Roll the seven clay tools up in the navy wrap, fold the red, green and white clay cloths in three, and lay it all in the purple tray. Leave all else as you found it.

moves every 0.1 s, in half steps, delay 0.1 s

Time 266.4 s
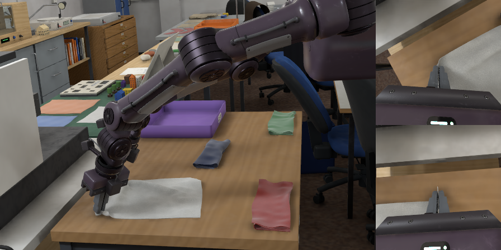C517 R428653625457590509519500598003e530575652 L427653574468592524571506570002e503547523

R487496507503500506500 L498496498500500502500
R492498505502500504500
R498498502
R502498502500500502500
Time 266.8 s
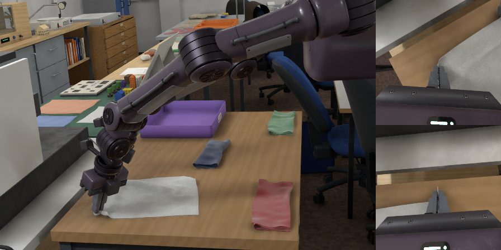C517 R424653626453588510520500598003e529574650 L426653574467591524572507570002e503547523

hold
hold
R504498504500500500503 L502498498
hold
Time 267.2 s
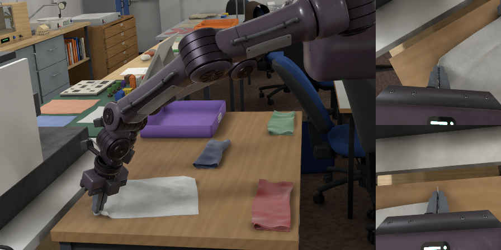C517 R423653626452587510520500598003e529574651 L426652574467591524571507570002e503547523

R504498502500500500505 L504498498500500500514
L504498498500500500505
R504498502500500500503 L504498500500500500507
hold
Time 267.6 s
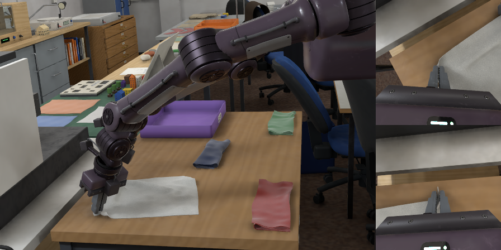C517 R423653626452587509520500598006e529574651 L426653574467591524572507570004e503547523

R504496500500500500504 L504500500500500500496
R504496502
R505498506 L500498498500500502500
R505498510 L497498494
